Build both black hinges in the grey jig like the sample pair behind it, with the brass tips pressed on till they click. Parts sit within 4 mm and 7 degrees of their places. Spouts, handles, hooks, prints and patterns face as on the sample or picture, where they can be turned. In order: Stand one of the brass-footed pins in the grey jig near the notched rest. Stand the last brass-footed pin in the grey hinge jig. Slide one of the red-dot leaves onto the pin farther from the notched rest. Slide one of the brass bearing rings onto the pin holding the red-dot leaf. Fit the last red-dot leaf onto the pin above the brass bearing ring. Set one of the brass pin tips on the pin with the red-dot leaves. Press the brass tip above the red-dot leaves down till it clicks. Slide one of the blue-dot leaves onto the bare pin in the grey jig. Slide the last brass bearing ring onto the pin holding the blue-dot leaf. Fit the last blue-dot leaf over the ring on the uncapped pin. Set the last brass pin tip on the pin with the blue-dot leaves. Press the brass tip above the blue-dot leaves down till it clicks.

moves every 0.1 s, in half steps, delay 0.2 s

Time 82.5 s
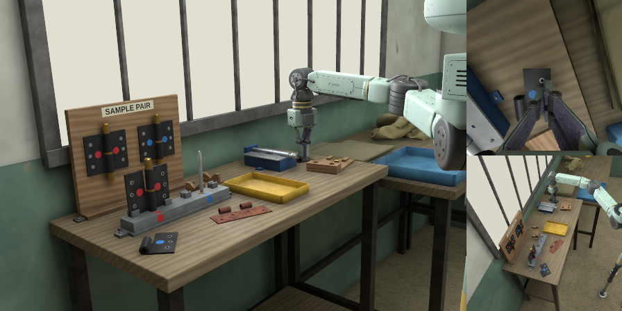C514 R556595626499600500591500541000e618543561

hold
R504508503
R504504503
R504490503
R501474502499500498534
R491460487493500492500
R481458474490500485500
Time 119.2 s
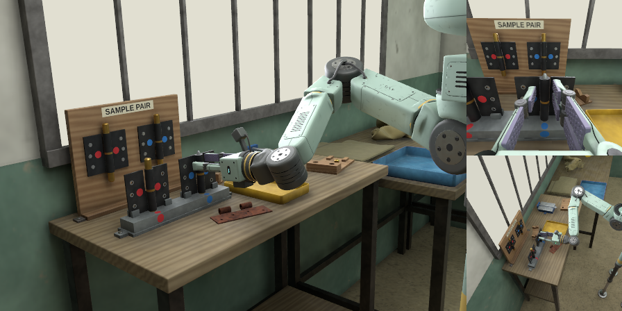C514 R483573515427512567567500574030e571528545

R560442531475512491500
R566440546469516490500e594478535
R572456556469518490500
R577476561469518490500
R580494563470522491500
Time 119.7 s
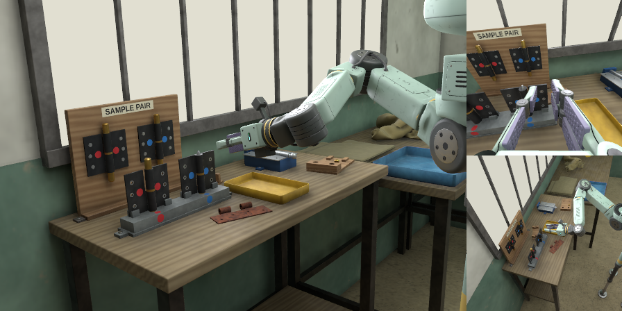C514 R499560521435531569575511566026e586524551

R583502568472524490500
R586510569474524489500e596524518
R589516570474526489500e604496502
R589520570475528488500e603492496
R587518567477528487500e593502495
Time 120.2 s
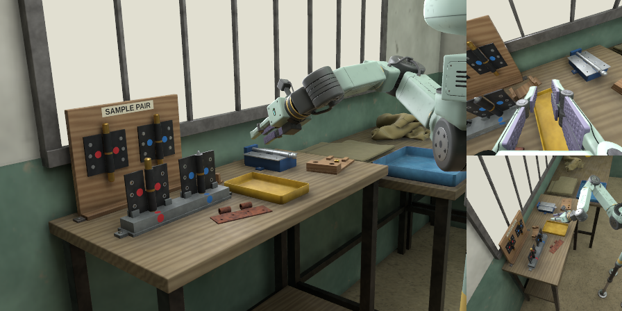C514 R520560538452554569587518546026e612529558

R588520568478528489500e593490483
R589520570480530488500e589486479
R589520567482530487500e576500481
R589522567482532487500
R589520570484532488500
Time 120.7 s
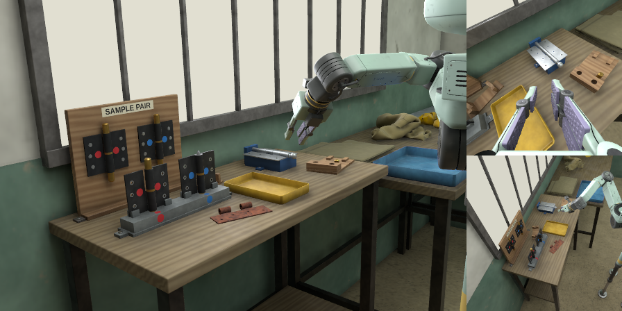C514 R544565556475571566597516519026e638527555

R587520567488532486500e555488475
R587522567490532485500e548468467
R582524562491530487500e537476473
R564536550494524489500
R542548532496516493500
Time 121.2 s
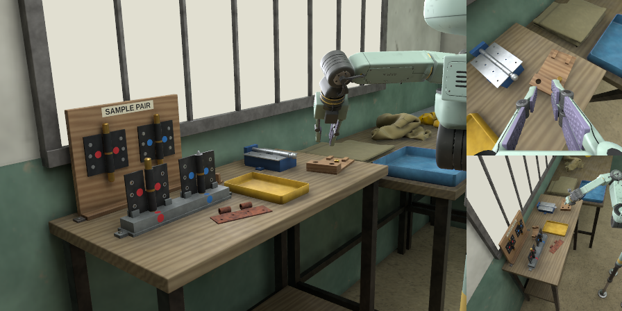C514 R567571574502581559599505490026e654527549

R520548516500510496500
R505534504
R499520498500500500500
hold
hold
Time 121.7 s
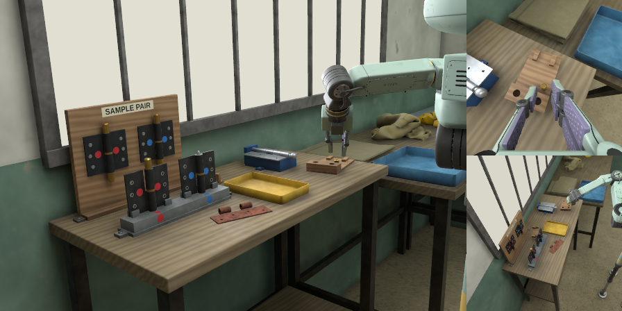C514 R575581579512582556598500479026e658529548

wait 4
R500510509
R501520518
R503526521
R504526520500498500500
R503524519
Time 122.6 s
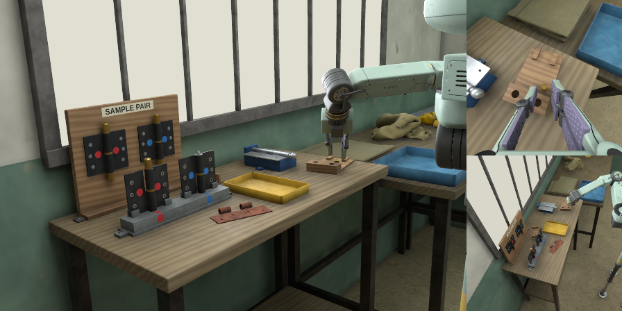C514 R575583581512582556598500479026e658530548

R503520514
R502512508
hold
hold
R500500500500500500474
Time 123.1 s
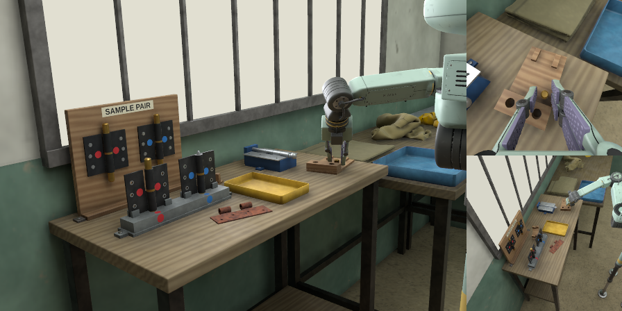C514 R575589585511582556598500480026e659533549

hold
hold
hold
hold
hold
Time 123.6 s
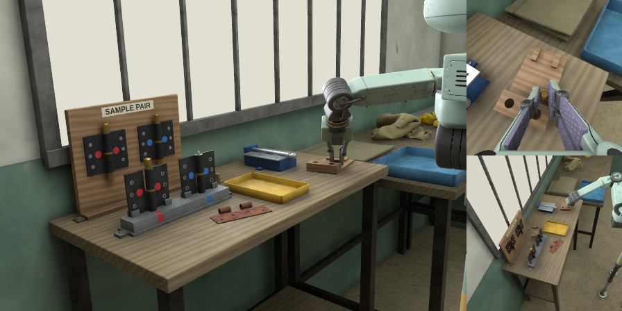C514 R576589585511582556598500480015e659533549

hold
hold
hold
hold
R500482500
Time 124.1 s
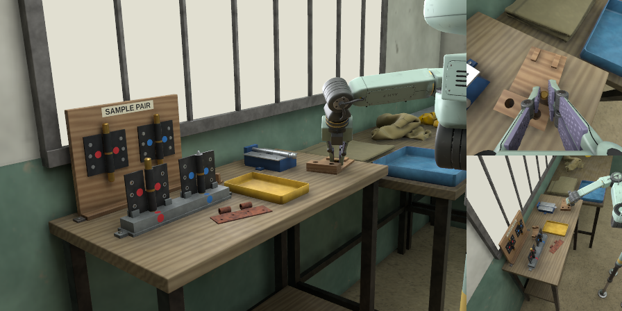C514 R576589585511582556598500480014e659533549

R497464499
R489446492499496498500
R476440481497490499500
R451444465495482498500
R430456447492474498500
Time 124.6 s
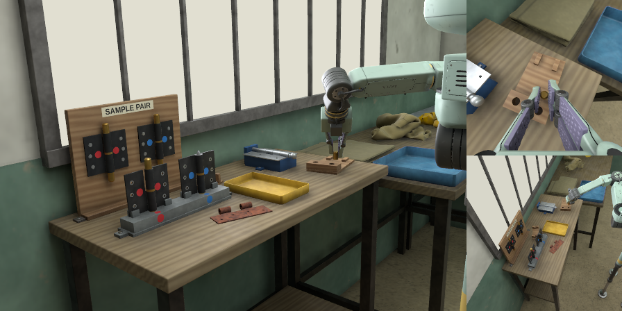C514 R574581584511582556598500482014e658530548

R419464439490468499500
R416466439491466500500
R417466440491466500500
R416466439493466499500
R416468439496466500500
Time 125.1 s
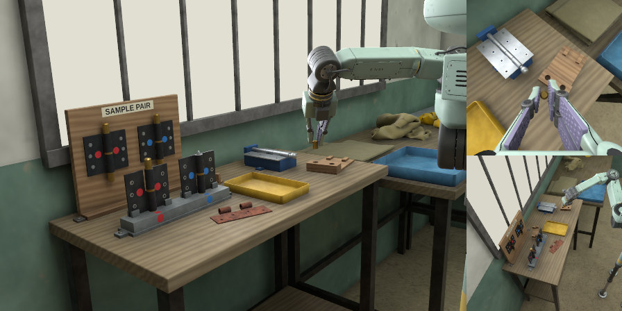C514 R555569570498586551600498508014e647524551

R415470437496464502500e436496512
R415472437496464502500
R415474437497466504500
R413476436497466504500
R413480436500466504500
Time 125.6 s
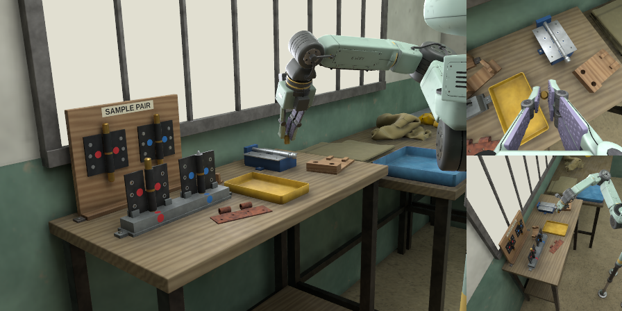C514 R533561554483588544592499538014e630522554

R413482436502464504500
R412484434503464505500
R415488437503466505500
R414490435504466507500e420524500
R415490437504466507500e414540501
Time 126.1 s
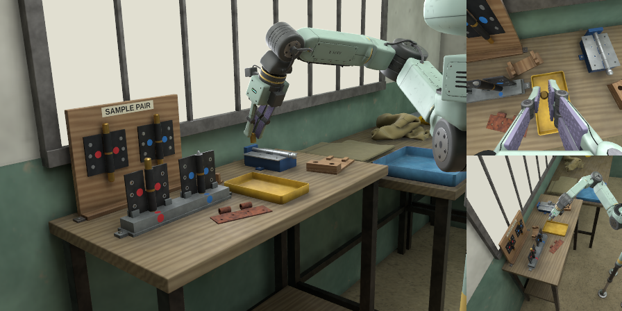C514 R510556537467587537576501565014e611519554

R414490438507468508500e419530494
R426492445507472508500
R437492452506476506500
R454494466505482504500
R471496480504488503500
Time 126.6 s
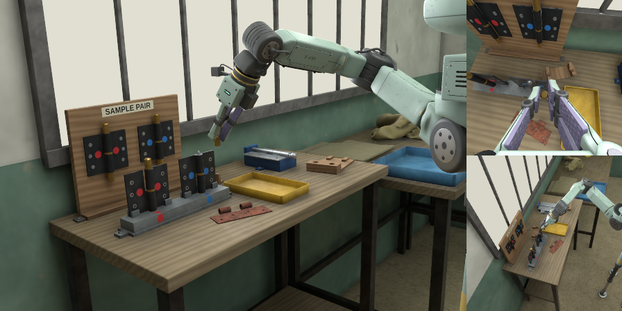C514 R489554521453583530555501584014e591524553

R487498489
hold
hold
hold
hold
hold
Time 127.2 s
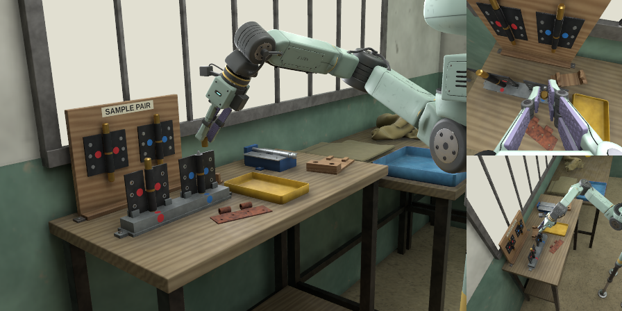C514 R483553517450582528549500587014e586524551

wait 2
R492504507
R483510511
R480512513498498501500
R482512510499498503500
R489512506
R496514502
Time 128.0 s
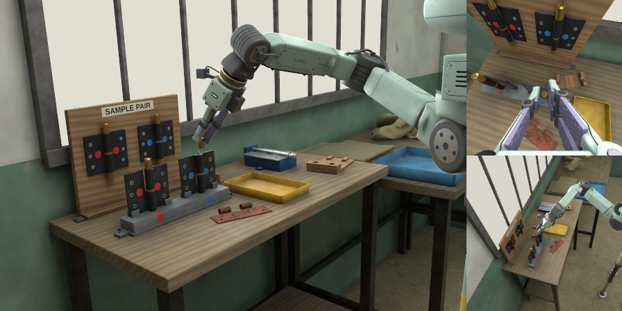C514 R481555519450582528549500587014e585525551

R498514501
R500512500
hold
R500502500
R500502500
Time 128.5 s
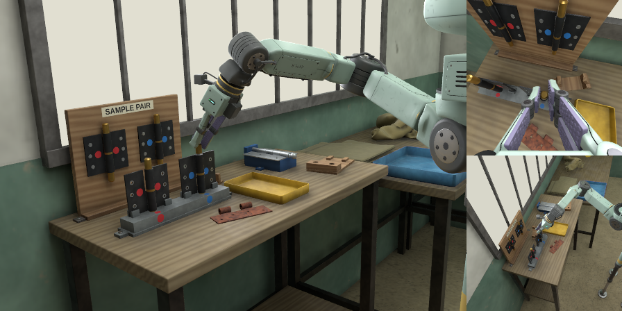C514 R479558520449582528548500588014e585527551

hold
R500502500500500500512
hold
hold
hold
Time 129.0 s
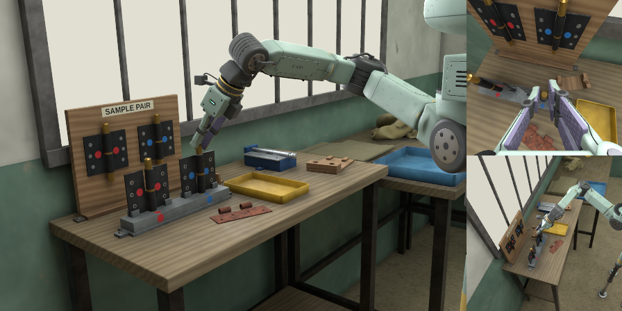C514 R479559520449582528548500588017e585527551

hold
hold
R500482500
R500466500499500498500
R500466500493500488500
R498480501488500477474
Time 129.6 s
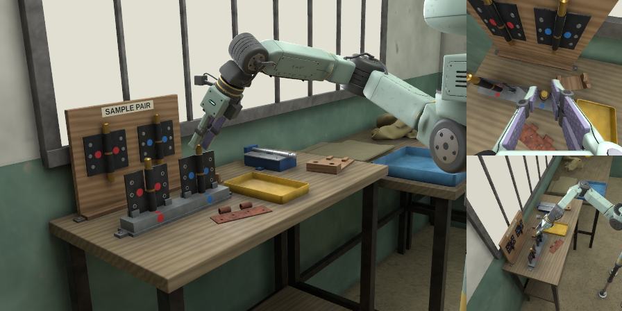C514 R479556520449582527548501588026e584525551

R498492501485500472500
R499500503483500468500
R499504503483500466500
R499506503483500464500
R499506503482500467500
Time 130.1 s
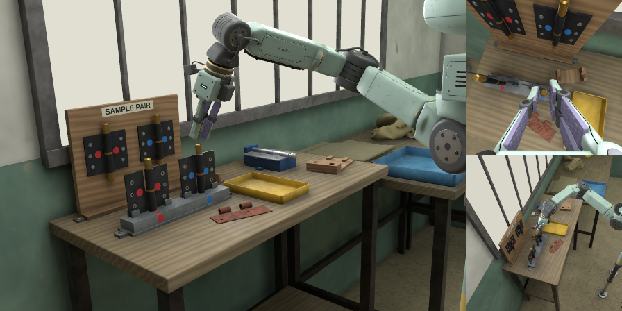C514 R479553520466592518548501588014e578523547

R499508503483500468500
R501510502486500474500
R500510500489500481500
R503514501495500487500
R502520499
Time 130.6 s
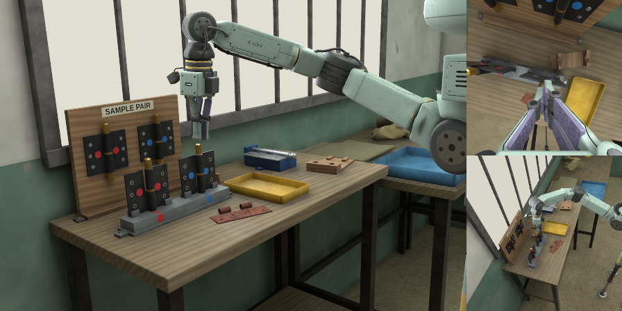C514 R479555521496600501548501588000e564524538

R501524497
R503524496
R504530498
R502538499
R502546499
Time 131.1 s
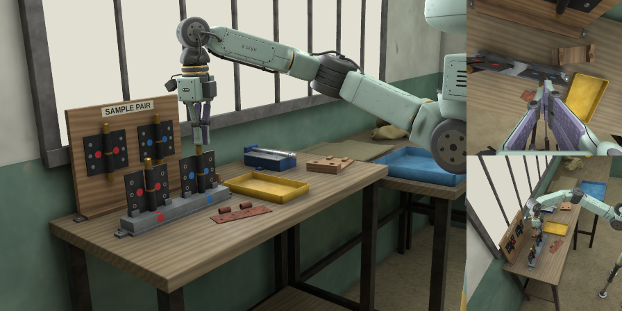C514 R480558520500600500548500588000e563526538

R500552500
R499554503
R498554505
hold
hold
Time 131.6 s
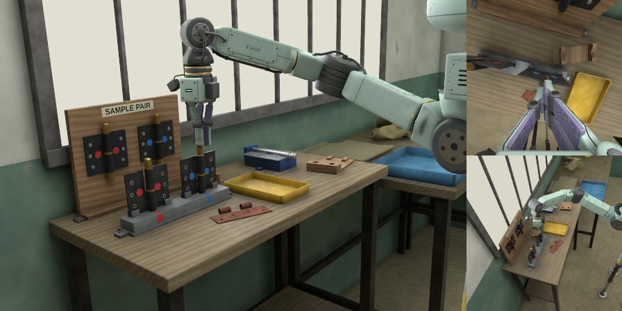C514 R480558518497600500548501588000e564526539

R495540507
R494524510
R494504510
R497480506
R504450500502500504500
R519428492505500513540
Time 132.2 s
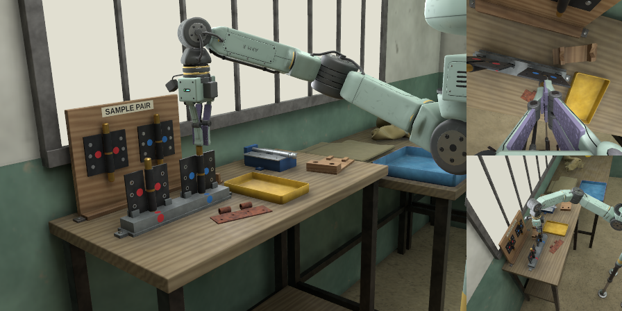C514 R480558520500600500548500588000e563525538

R534434488508500523540e554474528
R546450484509500529540
R552460483511500533540
R553460480511500533540
R548464480509500529500
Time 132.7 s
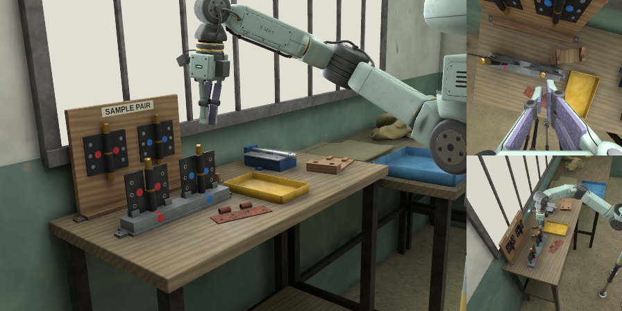C514 R486544518486599505548503588010e573519542

R538472486506500524500
R526482490505500518500
R518488495503500510500
R507494496502500504500
R502498499
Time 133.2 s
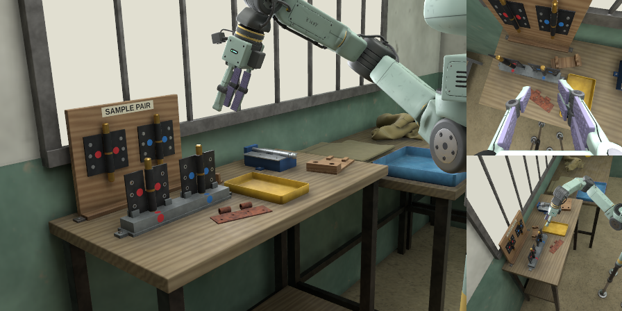C514 R497535513462591513547507588050e590516549

R500502500500500500500
hold
hold
hold
hold
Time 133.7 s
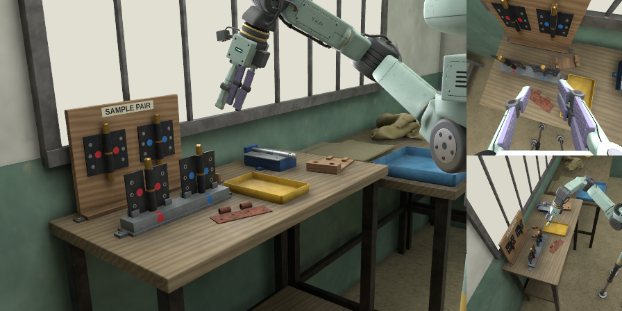C514 R498534513460591514547507588050e592516549

R500500500
hold
hold
hold
hold
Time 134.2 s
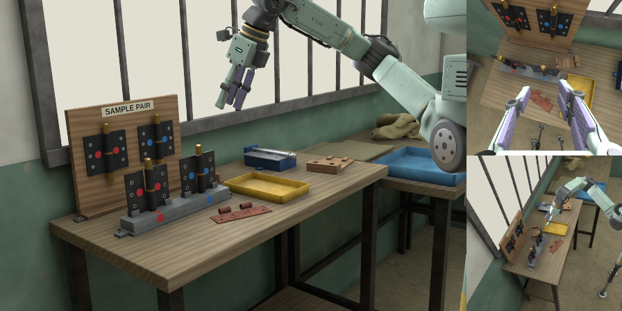C514 R498534513460591514547507588050e592516549

hold
hold
hold
hold
hold
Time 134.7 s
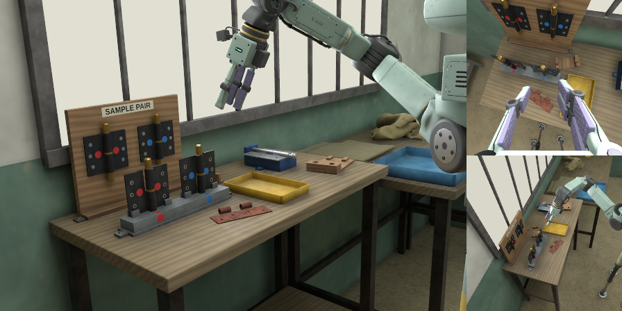C514 R498534513460591514547507588050e592516549

done
